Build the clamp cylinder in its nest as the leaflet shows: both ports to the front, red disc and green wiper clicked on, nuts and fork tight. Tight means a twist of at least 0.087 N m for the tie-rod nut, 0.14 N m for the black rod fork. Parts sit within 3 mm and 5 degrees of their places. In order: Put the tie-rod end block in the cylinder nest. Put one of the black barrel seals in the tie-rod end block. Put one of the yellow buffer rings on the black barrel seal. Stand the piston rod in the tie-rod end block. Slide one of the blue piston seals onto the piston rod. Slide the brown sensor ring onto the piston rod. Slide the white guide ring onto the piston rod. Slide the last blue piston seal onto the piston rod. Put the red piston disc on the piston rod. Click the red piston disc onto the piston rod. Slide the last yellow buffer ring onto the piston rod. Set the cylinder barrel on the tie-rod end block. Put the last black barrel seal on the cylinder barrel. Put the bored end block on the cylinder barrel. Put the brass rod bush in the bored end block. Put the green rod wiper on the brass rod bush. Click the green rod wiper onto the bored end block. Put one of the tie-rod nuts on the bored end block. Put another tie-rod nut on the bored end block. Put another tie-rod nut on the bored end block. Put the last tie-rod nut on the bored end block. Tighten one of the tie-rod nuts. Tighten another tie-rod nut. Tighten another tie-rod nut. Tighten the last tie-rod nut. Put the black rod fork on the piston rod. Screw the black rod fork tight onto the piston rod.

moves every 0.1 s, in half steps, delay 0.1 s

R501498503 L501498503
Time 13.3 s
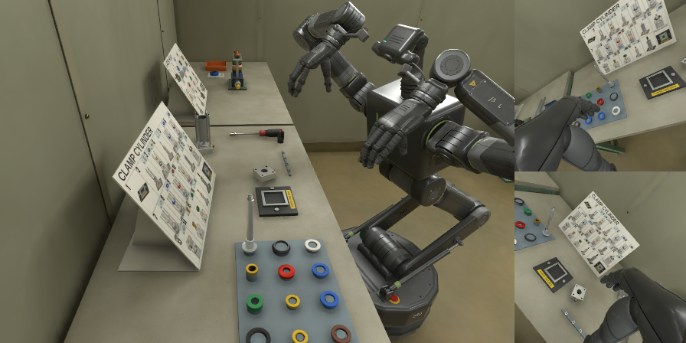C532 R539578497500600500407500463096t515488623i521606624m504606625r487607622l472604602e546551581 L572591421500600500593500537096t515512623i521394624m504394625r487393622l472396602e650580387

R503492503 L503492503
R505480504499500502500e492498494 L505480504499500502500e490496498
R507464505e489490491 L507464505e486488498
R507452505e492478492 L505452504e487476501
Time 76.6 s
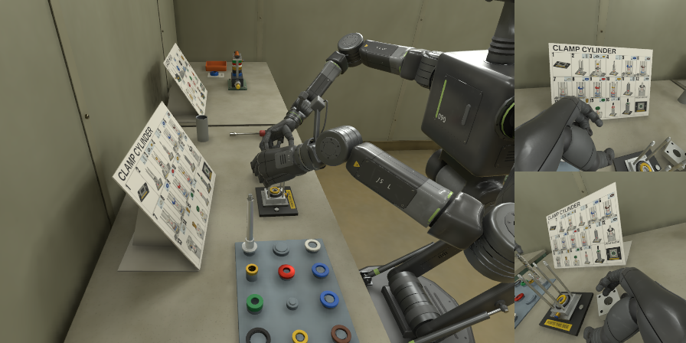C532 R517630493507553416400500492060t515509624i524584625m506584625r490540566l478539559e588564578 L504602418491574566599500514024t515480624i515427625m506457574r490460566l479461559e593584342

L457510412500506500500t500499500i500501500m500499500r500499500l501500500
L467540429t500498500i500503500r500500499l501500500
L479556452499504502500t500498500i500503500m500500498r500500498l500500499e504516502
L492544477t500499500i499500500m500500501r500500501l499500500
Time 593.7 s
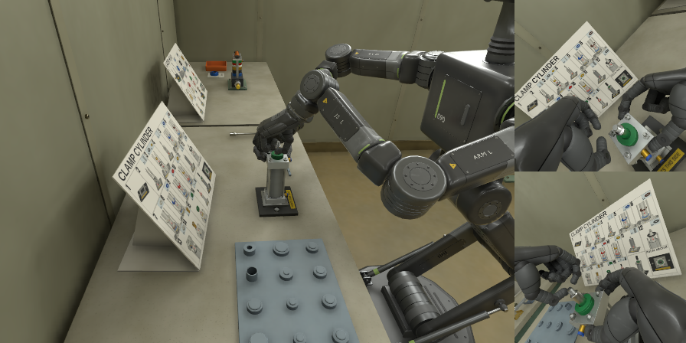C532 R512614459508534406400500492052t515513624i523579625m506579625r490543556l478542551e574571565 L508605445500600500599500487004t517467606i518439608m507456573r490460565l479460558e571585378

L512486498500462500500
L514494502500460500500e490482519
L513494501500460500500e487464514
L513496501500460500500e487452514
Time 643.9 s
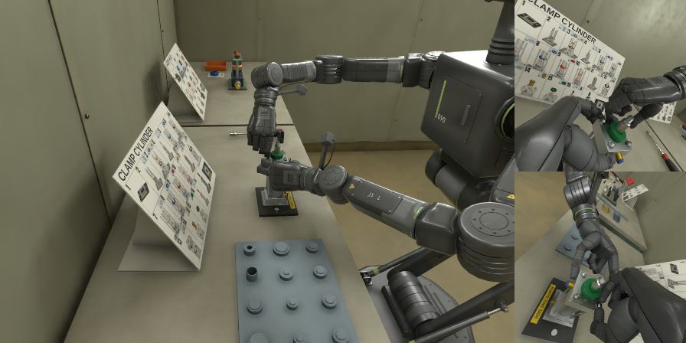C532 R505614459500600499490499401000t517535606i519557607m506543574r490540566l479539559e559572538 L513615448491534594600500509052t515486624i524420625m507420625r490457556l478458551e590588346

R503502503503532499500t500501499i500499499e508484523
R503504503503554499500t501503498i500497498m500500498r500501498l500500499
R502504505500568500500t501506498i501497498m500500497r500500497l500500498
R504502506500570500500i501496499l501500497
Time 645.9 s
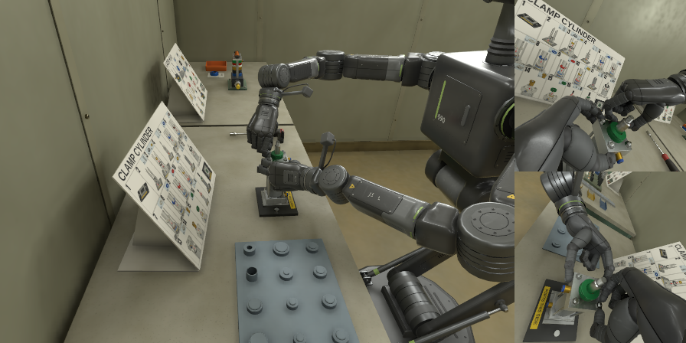C532 R505614459500600501478501402004t516532606i519559607m507543570r491540563l479539557e560569541 L513615448491534594600500509052t515486624i524420625m507420625r490457556l478458551e590588346

R504502500500484500500
hold
hold
R505486504 Lt503470493i499515498m499515496
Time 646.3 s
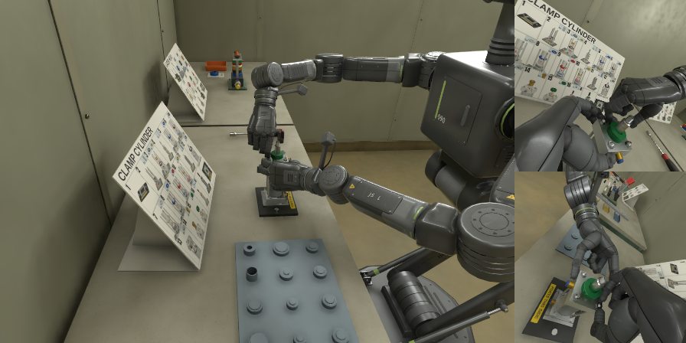C532 R505614459500600500490500401004t516533606i519560607m507543570r491540563l479539557e559571538 L513615448491534594600500509052t515486624i524420625m507420625r490457556l478458551e590588346

R505466509e500478504 Lt501488499i499506500m500506499
R501446518i499501500m500500501e502468510 Lt500501500i500499500m500499500
R501440524t501500501m500500502r500500502l500500502 Lt500501500i500499500
R501458518m500500503 Lt500501500i500498500m500498500
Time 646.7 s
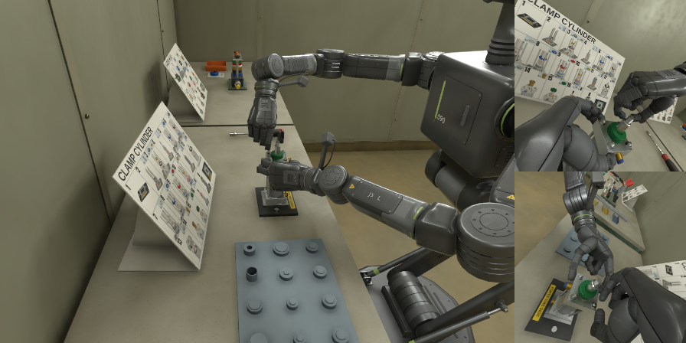C532 R506607461500600500490500401004t516533606i518561608m507543571r491540563l479539557e559568539 L513615448491534594600500509055t515489624i524419626m507419625r490457556l478458551e590588346

Lt500501500i500498500m500498500
Rr499500502l500500501 Lt500505500i500495500m500495500r500501501l500500501
R502498501m500500501 L502498496t500510500i500490500m500490500r500502504l500502504
L504494471t500510500i500490500m500490500l501503504
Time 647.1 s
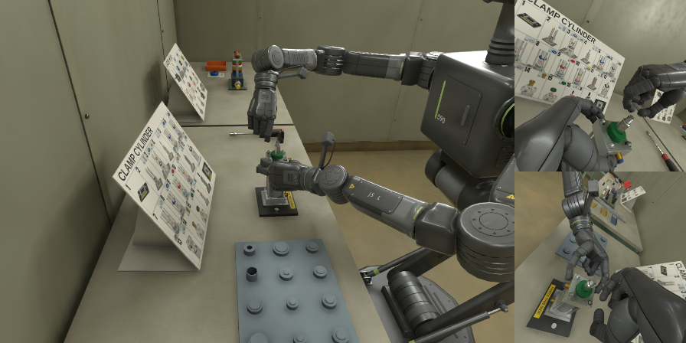C532 R505603463500600500490500401005t517533607i518562608m507543573r490540565l478539559e560565540 L513615448491534594600500509062t515492624i524415626m507415625r490457556l478458551e590588346

L507488442t500506500i500494500m500494500r500502506l500501504
L508484425i500499500m500499500r500500504l501500502
L509484428r500500504l500500502
L506490455t500499500r500500503
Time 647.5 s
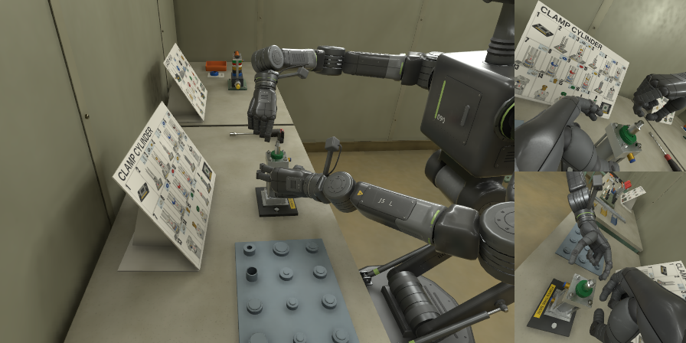C532 R506603463500600500490500401005t517533607i518562608m507543574r490540566l478539559e560565540 L514613437491534594600500510078t515500624i524407626m507407626r490459562l478460555e595583340

Ll500500502
Lr500500502
Ll501500502
Lr500500501
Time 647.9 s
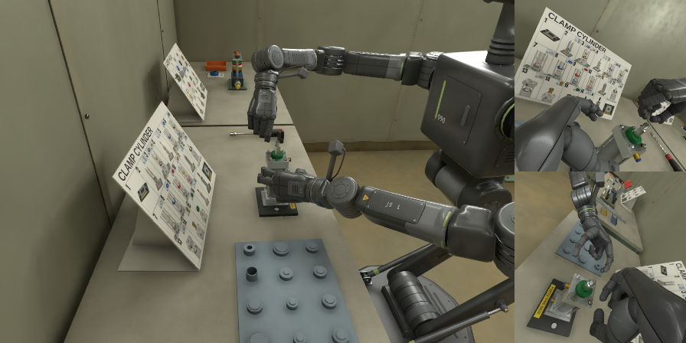C532 R505603463500600500490500401005t517533607i518562608m507543574r490540566l478539559e560565540 L514612433491533594600500509076t515499624i524407626m507408626r490459565l478460558e597580337

Rt501499501i500501502m500500501
Rt501493508i499510511m499501510 Ll500500501
Rt501478517i499525517m498514535
Rt498463516i502537514m497543548
Rt498465509i504530506m498558540
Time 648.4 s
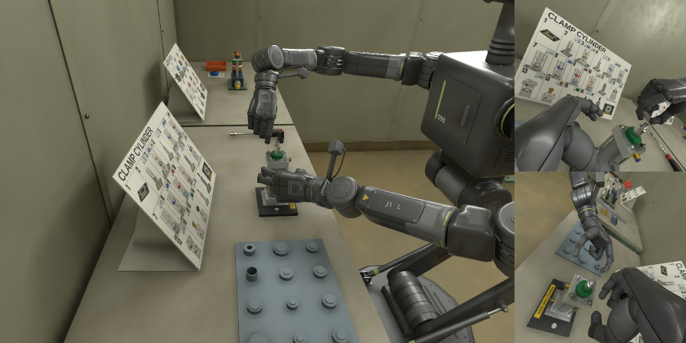C532 R506603463500600500490500401018t518525615i517573619m506544586r490540566l478539559e560565540 L514612433491533594600500509076t515499624i524407626m507408626r490459566l479461559e597580337

Rt498475501i506516500m500546518
Rt499489498i505507498m503527502
Rm503511499
hold
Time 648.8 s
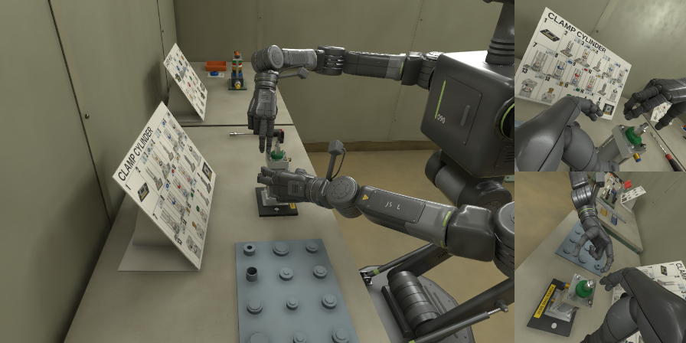C532 R505603463500600500490500401096t516490623i522603625m505600626r490540566l478539559e560565540 L514612433491534594600500509076t515499624i524407626m507408626r490459566l479461559e597580337

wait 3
Lt500501500i499499500m499503499
Lt500505500i497495500m498522493
Lt500509500i494490499m498539477
Lt500511499i493489498m500542462
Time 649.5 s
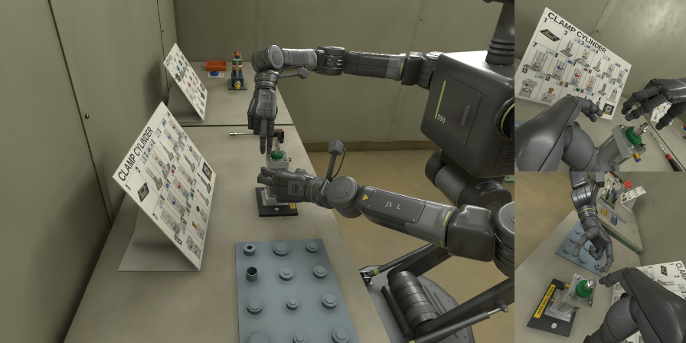C532 R505603463500600500490500401096t516488623i523603625m507606625r490540566l478539559e560565540 L514612433491533594600500509076t515500624i523406626m506414624r490459566l479461559e597580337

Lt500509499m501527460
hold
Lm501503489
Lm501501494
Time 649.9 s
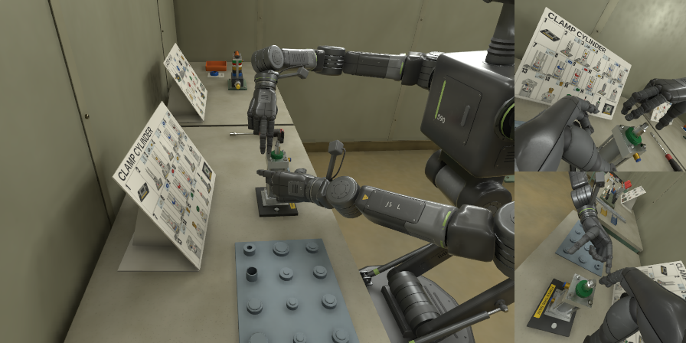C532 R505603463500600500490500401096t516488623i523603625m507606625r490540566l478539559e560565540 L514612433491533594600500509072t515512623i516395624m506456581r490459566l479461559e597580337

hold
Lm500500497
hold
hold
hold
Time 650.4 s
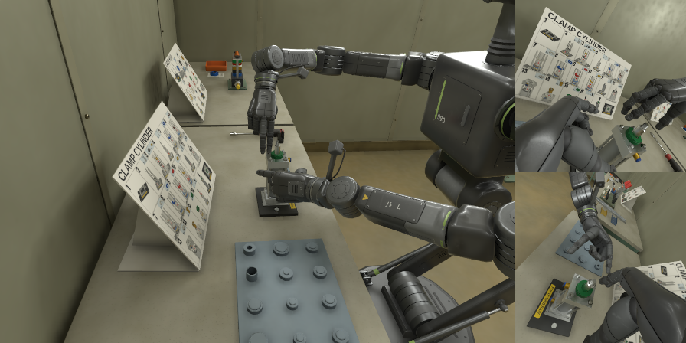C532 R505603463500600500490500401096t516488623i523603625m507606625r490540566l478539559e560565540 L514612433491533594600500509072t515512623i516395624m506456575r490459566l479461559e597580337

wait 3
R502502505492510492500t499501500i500502499m500499500 L499490508484504502500t500495501i499504501
R502506510483522484500t499502501i500501500m500498500 L495482517469506502500t500492502i499508502
R503508514478528480500 L493476521462508503500t500492502i500509502
R503506514478528480500t500502501m500498500 L495480522460508502500t500485503i500516503m500500497r500500498l500500498
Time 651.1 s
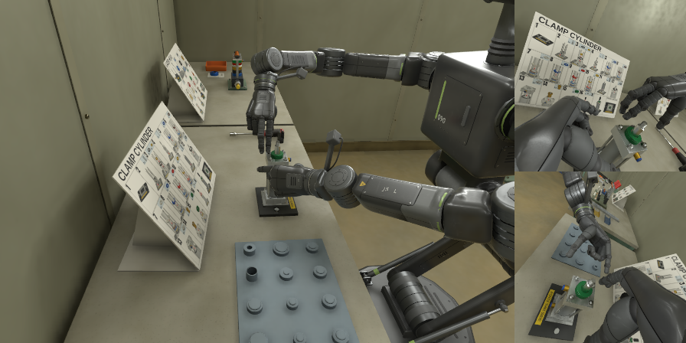C532 R506604463507599493480494402096t515489623i523602626m507605625r490540566l478539559e560567542 L513611435493545589600502507064t515507624i515400625m506456575r490459566l479461559e594571339

R503506512478526480500 L496480520460508502500t500496500i500504500m500500499r500501500l500501500
R504508510478526480500t500502501i500499500m500498500 L494480519460508502500t500496499i500504499
R505508509478526480500t500505501i500498500m500498500 L494480519460508502500t500497497i500504492m500500501r500500501
R504508510480526481500t500502500i500498500m500498500 L494478519460508502500t500493493i500508489m500500501
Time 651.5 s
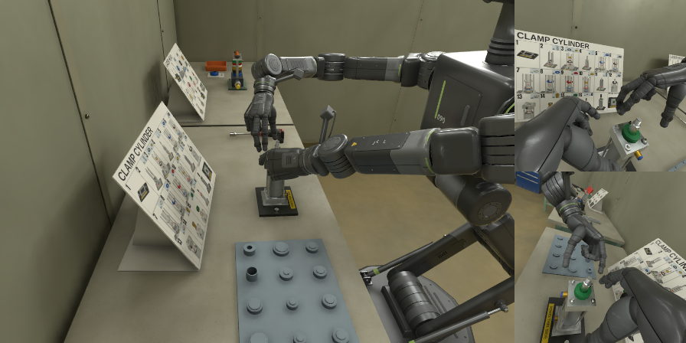C532 R506606465518595476461484409096t515491624i523602625m507603625r490540566l478539559e563573548 L512608438497568574600504500051t515499625i515409626m506457573r490460566l478461559e586547348

R504506510482524481500t500505501i500498500m500498500 L495482517464508502500t500489486i500504492
R505506509485520485500t500499500i501500500 L496484516469506502500t500496493i500503492
R506506507486518487500t500503501i500497501m500498500r500500499e515510522 L496486514473504502500t499497492i500504492e498430586
R505504504488516488500t500499500i500499500r501500500 L497486512475504502500t501494492e500452567
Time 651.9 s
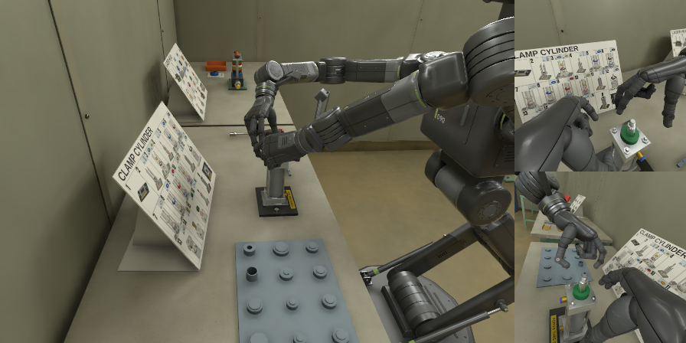C532 R507608466525589461445480419091t515495625i524601625m507601625r490540566l478539559e567577553 L510605441499583556600505494037t515489614i515417614m506457574r490460566l478461559e584525367

R504504506488516488500t500503501i500496501m500497501r500500499 L498488510478504501500t501494492i501505495e499472548
R506504502488514488500t500510502i500494501m500494501r500500497l501501498 L498490510478504501500t501495495e500480541
R505504504488516488500t500500499i500500499m500499500r500500501l501500500 L499490513476506501500t500498500i501505498l501499500e499486532
R504506506485520485500t500502500i500499500m500498499r500500501 L499488517470508500500t500499500i500501500e492502518
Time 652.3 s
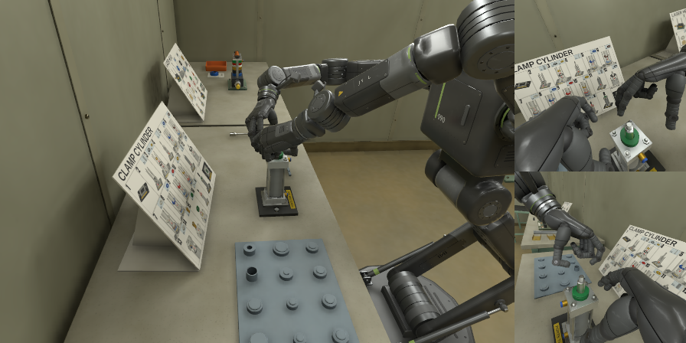C532 R508608467527583451435478427081t515500626i524595626m506597626r490540564l479539558e569579557 L509604442500591542599504491028t516483607i516423608m506457574r490460566l478461559e584517378

R505508509481524483500t500491498i500503499m500501499 L498484521464508502500t501494499i501506500e486512512
R507510509478528480500t500496499i500501500l500500501 L498484521462508503500t501495499e485512520
R507510509478528480500t500505500i500496500m500497500r500500499l500500499 L495482522462508503500t501491499i501509500e485510530
R507510509478526480500t500502499i500499499m500499500r500500501l500500501 L496484520462508501500t501491500i501511500e484510539
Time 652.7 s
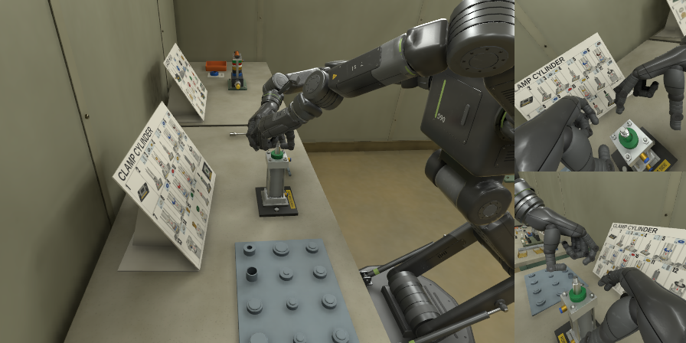C532 R508610468527571436421479443087t515495625i524597626m506597625r490540566l479539559e574582562 L508601446501598518599502484020t517478606i517429608m506457574r490460566l479461559e582518382

R508510508480526481500t500504500i500498500m500496500r500500499l500500499 L497486518467506501500i500505500e487508536
R508508506480526481500t500497499i500501500m500501500r500500501l500500501 L499490508481504503500t500495500i500505500
R508510506480526481500t500501500i500498500m500498500 L502496501t500501499i501503498
R509510504479526478500t500506500i500495500m500497500r500500499l500500499 L502498496500500500500t500498497i502510496m500500497r500500497l500500498
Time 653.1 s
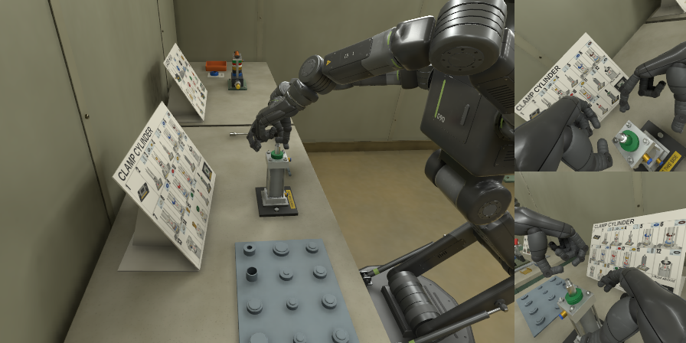C532 R509612470523557421409484462081t515499625i524595626m506594625r490540566l479539559e579586567 L507599448500600499598500480008t517469606i518437608m506457574r490460566l479461559e579519388

R510510502478526480500t500502500i500498500m500499500r499500500l501500500 Lt500502500i500501500m500500501r499500500l500500501
R508510501478528480500t500506500i500498500m500497500r500500499l500500499 Lt500498501m500500501r500500501
R509508495480526481500t500499500i500501500m500501500r500500501l500500501 L503498499t500497500i500501501m500500501r500500501l500500501
R510508482484522482500m500500501 Lt500500501i500498501m500499500r500500501
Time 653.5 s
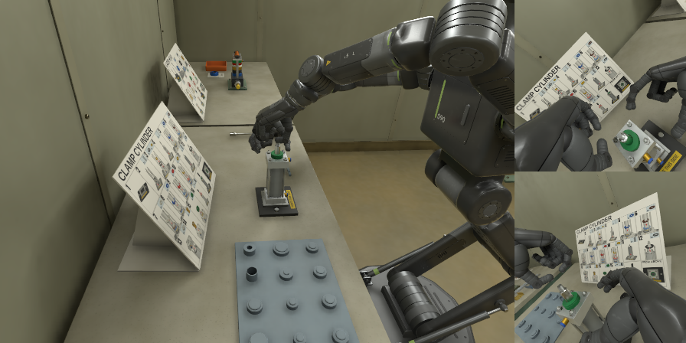C532 R510614470514542410402494481074t515503625i524592625m506592625r490540566l479539559e584587571 L507599448501600499598499480007t517469606i518439607m506457574r490460566l479461560e579519388

R510504467488516488500m500501500 Lt500499501
R509500454493508495500 Lt500500501
R505498457
R505498474 Lm500501500
